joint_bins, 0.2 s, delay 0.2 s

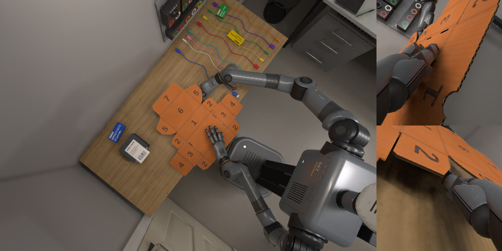R joints 28 41 -35 66 101 -39 -75, 639 -238 797, 27 17 -95, 49 83 29, 27, tips 58 103 74, 33 140 100, 6 153 102, -22 144 97. L joints -14 12 -41 92 -29 -10 11, 455 -1 777, 52 -9 -85, -57 70 -43, 29, tips 56 -104 74, 34 -144 91, 6 -154 100, -22 -144 97. Torso joints 739. Base. Camera 583 71 2068, 3 -7 -100, -89 -46 0

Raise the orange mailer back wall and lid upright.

130 122 135 120 134 124 112 72 128 128 128 128 128 128 128 127 129 128 128 128 141 137 116 130 151 119 132 79 128 128 128 128 128 129 128 129 129 128 128 128 128 128 128 128
